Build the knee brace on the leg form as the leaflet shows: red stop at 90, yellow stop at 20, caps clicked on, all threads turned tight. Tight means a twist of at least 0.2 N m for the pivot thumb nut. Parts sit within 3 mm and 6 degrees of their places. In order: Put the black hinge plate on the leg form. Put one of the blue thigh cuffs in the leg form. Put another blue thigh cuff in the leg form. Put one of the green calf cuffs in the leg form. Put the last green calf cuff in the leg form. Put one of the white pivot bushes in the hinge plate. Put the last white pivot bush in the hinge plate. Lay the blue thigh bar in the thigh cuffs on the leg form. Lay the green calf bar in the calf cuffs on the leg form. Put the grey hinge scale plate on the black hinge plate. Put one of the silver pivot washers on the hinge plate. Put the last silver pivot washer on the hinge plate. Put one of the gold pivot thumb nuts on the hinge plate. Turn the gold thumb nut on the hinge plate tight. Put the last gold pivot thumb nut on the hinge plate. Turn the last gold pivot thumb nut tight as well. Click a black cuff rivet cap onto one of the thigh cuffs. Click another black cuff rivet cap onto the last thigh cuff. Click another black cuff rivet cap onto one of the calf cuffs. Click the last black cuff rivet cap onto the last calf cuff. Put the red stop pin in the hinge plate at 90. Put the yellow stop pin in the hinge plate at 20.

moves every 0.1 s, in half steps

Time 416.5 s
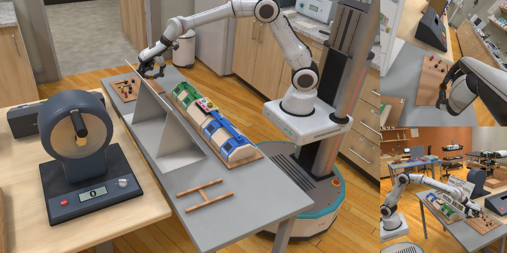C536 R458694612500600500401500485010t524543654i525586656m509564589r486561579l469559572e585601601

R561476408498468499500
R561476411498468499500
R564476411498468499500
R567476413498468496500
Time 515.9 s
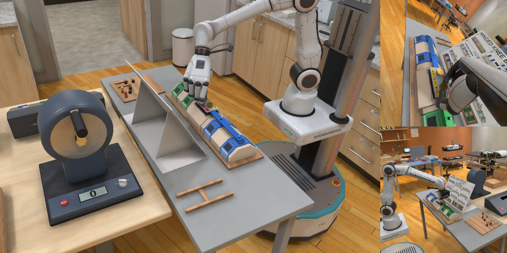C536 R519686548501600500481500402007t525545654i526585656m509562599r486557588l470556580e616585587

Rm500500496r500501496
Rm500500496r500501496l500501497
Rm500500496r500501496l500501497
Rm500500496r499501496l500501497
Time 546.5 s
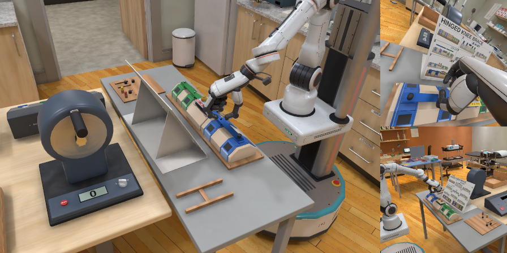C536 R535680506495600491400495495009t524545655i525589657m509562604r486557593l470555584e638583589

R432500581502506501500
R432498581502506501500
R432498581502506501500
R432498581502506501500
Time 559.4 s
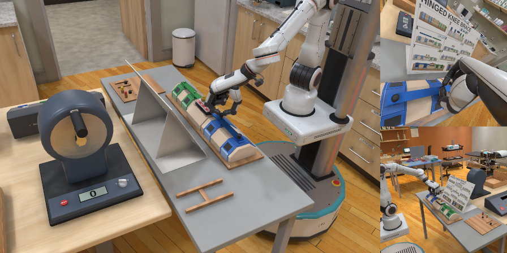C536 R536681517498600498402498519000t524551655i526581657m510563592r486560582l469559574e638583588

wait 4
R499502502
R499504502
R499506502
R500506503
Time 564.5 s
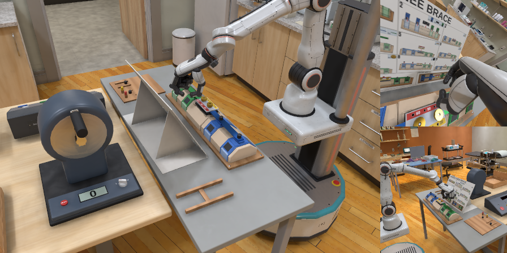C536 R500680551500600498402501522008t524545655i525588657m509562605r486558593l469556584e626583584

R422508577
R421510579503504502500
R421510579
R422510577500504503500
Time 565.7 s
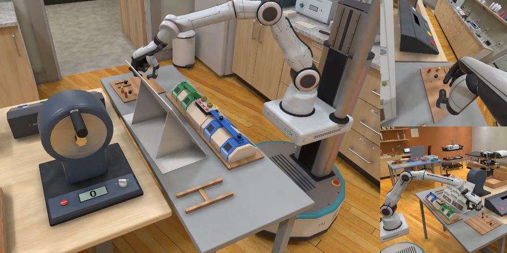C536 R451687599502600498404502528008t524545655i525588657m509562605r486558593l469556584e582602592

R431508569
R436508562502504504500
R442508557
R448508552
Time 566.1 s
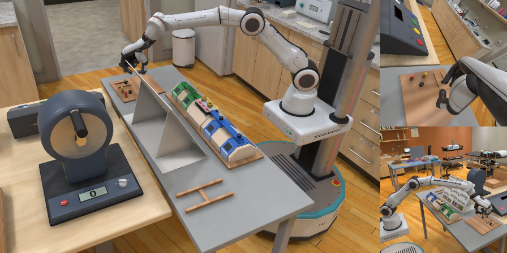C536 R435689615502600499405502530008t524545655i525588657m509562605r486558593l469556584e569615597

R454510543500502503500
R462514536
R469516529
R476516523
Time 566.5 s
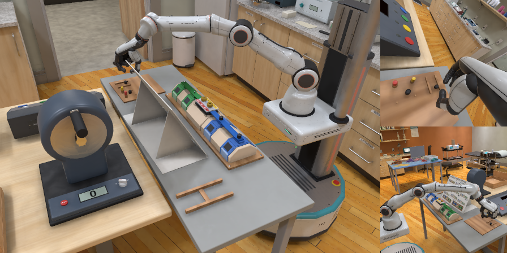C536 R426692624502600498405502531008t524545655i525588657m509562605r486558593l469556584e560630602

R486518512
R494518505
R499512502
hold
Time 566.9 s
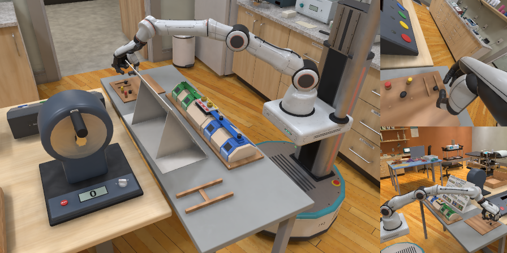C536 R424696626501600499405502531008t524546655i525588657m509562605r486558593l469556584e558634603

R503500500
hold
hold
hold
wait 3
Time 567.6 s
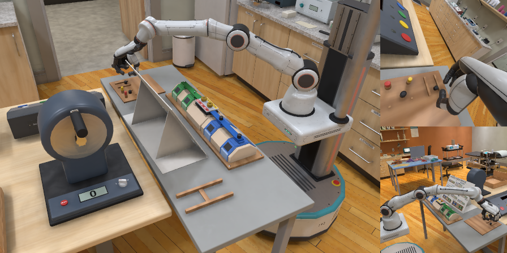C536 R424697626501600499405501531008t524546655i525588657m509562605r486558593l469556584e558633603

R504496498
hold
hold
R504496498
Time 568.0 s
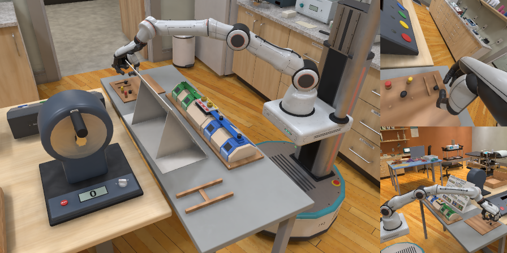C536 R424696626501600499405501531008t524546655i525588657m509562605r486558593l469556584e559633603

hold
R501496498
hold
hold
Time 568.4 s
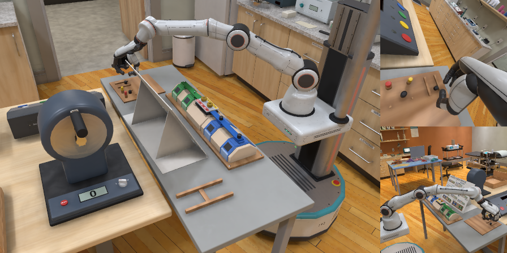C536 R424696625501600499405501531008t524546655i525588657m509562605r486558593l469556584e559633603

hold
hold
R497510493
R494520488
R492528487501502498500
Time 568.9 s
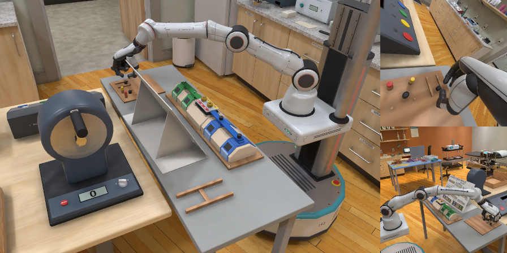C536 R423700624501600499405502531008t524545655i525588657m509562605r486558593l469556584e558635602

R493522493
R498520496
R500516497
R501510498
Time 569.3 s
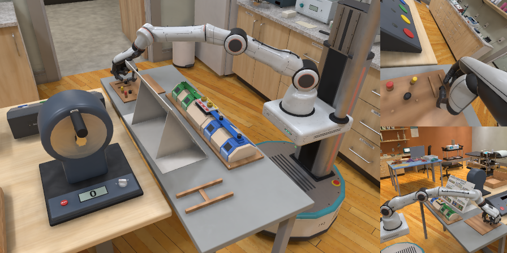C536 R422704623502600499405502532008t524546655i525588657m509562605r486558593l469556584e556638602

R501508498
R503502500
hold
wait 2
Rt500505500i500495500
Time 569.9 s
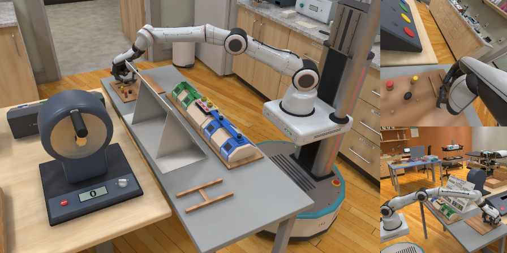C536 R422705623502600499405502532008t524546655i525588656m509562605r486558593l469556584e556638602

hold
Ri500495500
Rt500503500i500495500
Ri500495500
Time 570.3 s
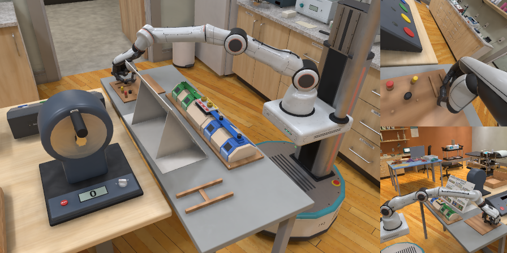C536 R422705623502600499405502531001t524550655i525583657m509562605r486558593l469556584e556638602

Rt500498500i500499500
Rt501501498i501498498m500500499r500500499l501500499
Rt501503498i501497498m500500496r500500497l501500497
Rt501504499i501496499m500499495r500500496l501500496
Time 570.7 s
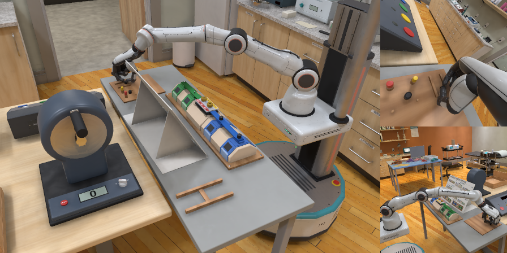C536 R422705623502600499405502531000t524550654i526581656m509562604r486558592l470556583e556638602

Rt500504499m500500495r500500496
Rt500505498i500496498m500500495r500500496l500501496
Rt500504499m500500496r500500496
Rm500500496r499501496l500501497
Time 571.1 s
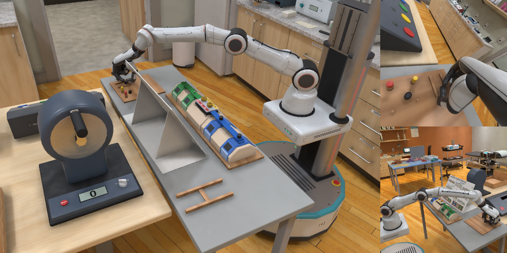C536 R422705623502600499405502531000t524550654i526581657m509562597r486557587l470557578e556638602

R503496500i501497499m500501496r499501497l500501497
R503490500l500501498
R503482500r500502498
R503476500
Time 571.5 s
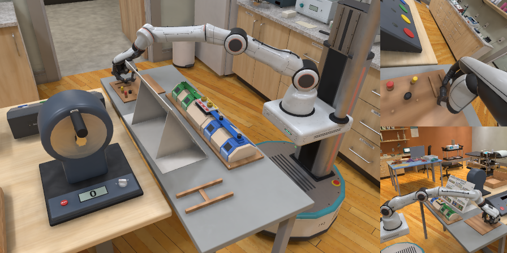C536 R422704623502600499405502532000t524551655i526581657m509563593r486559583l469558575e556638602

R503478500
hold
hold
hold
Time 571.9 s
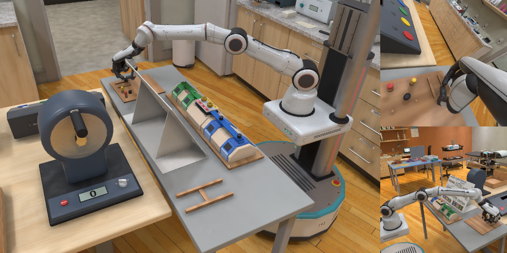C536 R422701623502600499405502532000t524551655i526581657m509563593r486560583l469558575e556637602

hold
hold
R513484492
R526472484
R544466473i500496498
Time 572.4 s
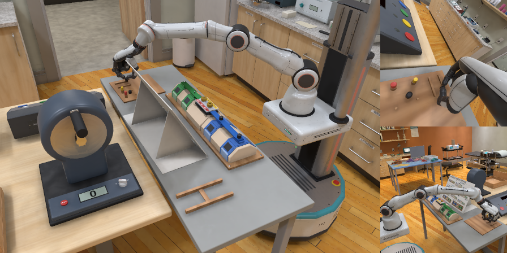C536 R424699622501600499405502531000t524551655i526581657m509563593r486560583l469558575e559632601

R561474463m500500499r500500499l501501499
R574476455
R581476449t501505497i501495497m500500498r500501498
R584478447500500500500i501494497m500501498l500500499
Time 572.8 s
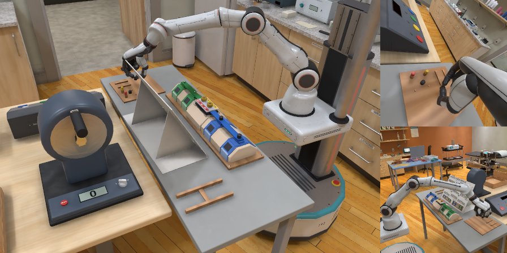C536 R439693612500600499405500532000t524551655i526581657m509563592r486560582l470559574e573610596

R586478449t501506497m500501498r499501498l500501498
R590478446t501507497i502493497
R589478448m500500499
R587480447501498496500t501508496i501492496r500501499
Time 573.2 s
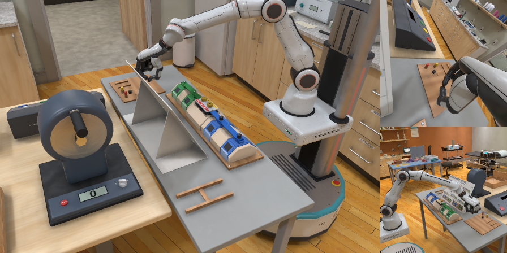C536 R457689601499600499405499532000t525551655i527581657m509564590r485561580l469560573e591596591

R588480445
R588480445500500497500
R587480447500500497500
R584480447
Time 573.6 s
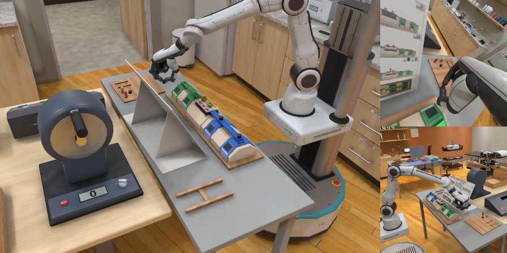C536 R477685589498600500405498531000t525551655i526580657m509564589r486561580l469560572e609587587

R582482448
R577482452
R571484455
R562486461
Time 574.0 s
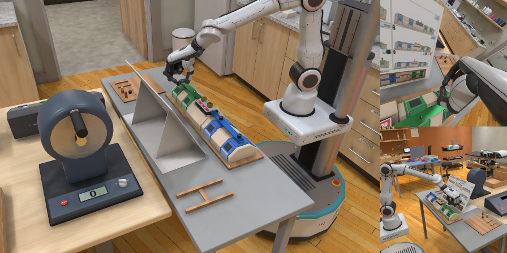C536 R491681580498600500405498531000t525551655i526580657m509564589r486561580l469560572e624584586

R558488463
R552490468
R545492471
R537496475500500497500
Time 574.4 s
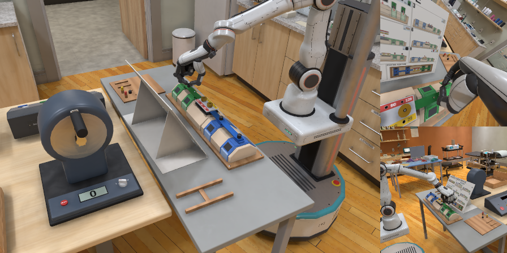C536 R505679571499600500405499531000t525551655i526580657m509564589r486561580l469560572e635583587

R530498479
R523504485
R517508490
R508508496t500507497i501493497
